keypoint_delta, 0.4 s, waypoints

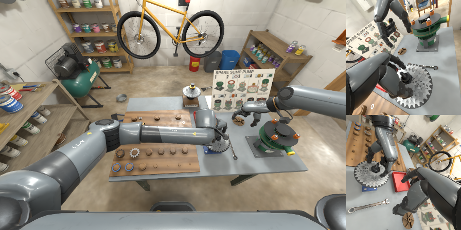R 357 498 377, 1 100 0, -80 1 61, 50, tips 16 1 124, 28 91 125, 6 44 75, -13 40 66. L 231 559 323, 12 98 -13, -70 -1 -71, 40, tips 17 -8 123, 27 -84 125, 6 -43 75, -13 -40 67. Base. Head 0 50. Camera 706, 0 77 64, 100 0 0

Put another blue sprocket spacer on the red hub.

R500500500496500503504500497t500501500i500500500m500500500r500500500 L500482500504499504497499497t500500500i500500500m500500500r500499500 B500500500 E500500
